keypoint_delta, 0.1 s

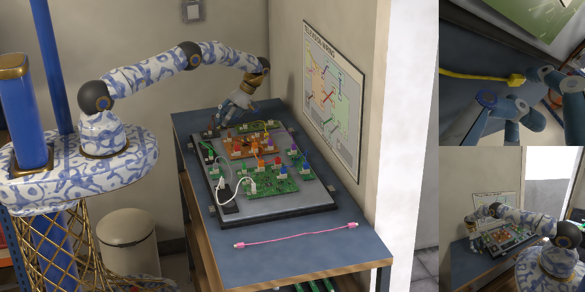R -47 1038 2022, -56 82 -14, -79 -58 -20, 38, tips 0 28 103, 23 13 147, -23 13 146. Base. Camera 1053, -3 49 87, 100 6 0

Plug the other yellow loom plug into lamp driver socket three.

R500505500504503501497498500t500501500i500499500m500499500
